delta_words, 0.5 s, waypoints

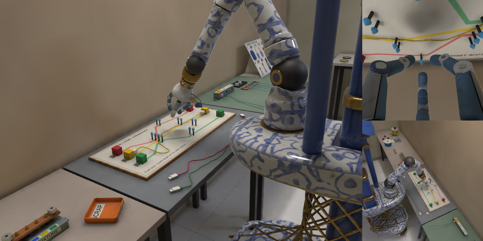R -56 438 1216, -39 85 35, -89 -25 -37, 31, tips 0 -23 147, 20 11 147, -20 12 147. Base. Camera 547, -2 37 93, 100 6 0

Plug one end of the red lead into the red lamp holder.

R right 163 down 9 away 93 tipnear 12 cw 34 tipleft 1 open 1t500501500i500500500m499499500 B500500500
